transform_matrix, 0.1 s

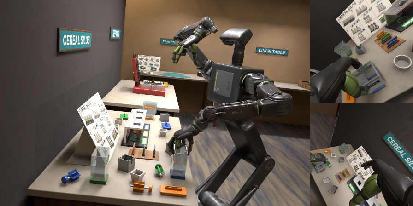R 418 81 507, 0 0 -100, 100 0 0, 96, tips 15 -12 123, 23 105 124, 6 106 125, -10 40 67, -22 39 62. L 524 314 120, 1 -1 -100, -90 43 -1, 53, tips 16 -12 124, 24 -80 125, 6 -80 125, -10 -43 56, -22 -42 51. Base. Camera 1152 1339 605, -41 -88 -22, -91 40 10
right matrix: 0.000 1.000 -0.002 0.418 1.000 0.000 -0.002 0.081 -0.002 -0.002 -1.000 0.507; gripper: 0.096; thumb: 0.015 -0.012 0.123; index: 0.023 0.105 0.124; middle: 0.006 0.106 0.125; ring: -0.010 0.040 0.067; little: -0.022 0.039 0.062
left matrix: -0.435 -0.900 0.007 0.524 -0.900 0.435 -0.011 0.314 0.007 -0.011 -1.000 0.120; gripper: 0.053; thumb: 0.016 -0.012 0.124; index: 0.024 -0.080 0.125; middle: 0.006 -0.080 0.125; ring: -0.010 -0.043 0.056; little: -0.022 -0.042 0.051
base: 0.000 0.000 0.000

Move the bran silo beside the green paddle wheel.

right matrix: 0.018 1.000 -0.003 0.420 1.000 -0.018 -0.003 0.073 -0.003 -0.003 -1.000 0.500; gripper: 0.079; thumb: 0.015 -0.001 0.124; index: 0.023 0.091 0.125; middle: 0.006 0.094 0.125; ring: -0.010 0.040 0.066; little: -0.021 0.039 0.060
left matrix: -0.435 -0.900 0.007 0.524 -0.900 0.435 -0.011 0.313 0.006 -0.011 -1.000 0.120; gripper: 0.039; thumb: 0.016 -0.016 0.124; index: 0.024 -0.079 0.125; middle: 0.006 -0.079 0.125; little: -0.021 -0.041 0.052
